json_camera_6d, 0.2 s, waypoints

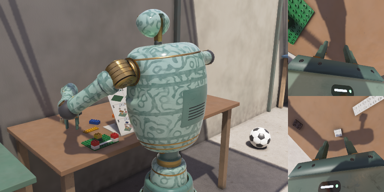R 248 -16 2144, 2 96 27, -58 -21 78, 51. L -406 175 1681, 1 96 27, -97 -5 22, 51. Base. Camera 692, -1 -96 -28
{"right": {"position": [0.248, -0.016, 2.144], "rotation": [-0.812, 0.172, -0.557, -0.583, -0.214, 0.784], "gripper": 0.051}, "left": {"position": [-0.406, 0.175, 1.681], "rotation": [-0.226, 0.267, -0.937, -0.974, -0.052, 0.220], "gripper": 0.051}, "base": [0.000, 0.000, 0.000]}

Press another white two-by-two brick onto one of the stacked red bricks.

{"right": {"position": [0.248, -0.015, 2.145], "rotation": [-0.812, 0.171, -0.558, -0.583, -0.214, 0.784], "gripper": 0.051}, "left": {"position": [-0.406, 0.174, 1.681], "rotation": [-0.226, 0.266, -0.937, -0.974, -0.053, 0.220], "gripper": 0.051}, "base": [0.018, -0.003, -0.106]}
